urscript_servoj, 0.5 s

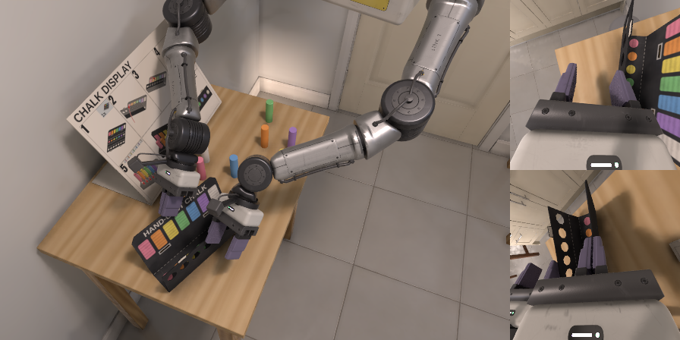R joints 70 14 -89 55 40 -41 -99, 763 -80 118, 70 13 -70, -17 -93 -34, 1. L joints 68 10 -89 54 -154 49 53, 760 71 106, 76 3 -65, -18 -95 -24, 55. Torso joints 351. Base. Camera 1025 329 867, -50 -33 -80, -55 83 0
servoj([1.2231, 0.2418, -1.5482, 0.9674, 0.6984, -0.7222, -1.7299]) # right
rq_move(252) # right
servoj([1.1881, 0.1775, -1.5515, 0.9407, -2.6950, 0.8485, 0.9302]) # left
rq_move(106) # left
set_torso([0.351])
set_base([0.000, 0.000, 0.0000])

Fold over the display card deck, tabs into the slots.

servoj([1.2162, 0.2345, -1.5492, 0.9611, 0.6941, -0.7162, -1.7239]) # right
rq_move(255) # right
servoj([1.1910, 0.2227, -1.5029, 0.9869, -2.6044, 0.8125, 0.9124]) # left
set_base([0.000, 0.000, 0.0003])
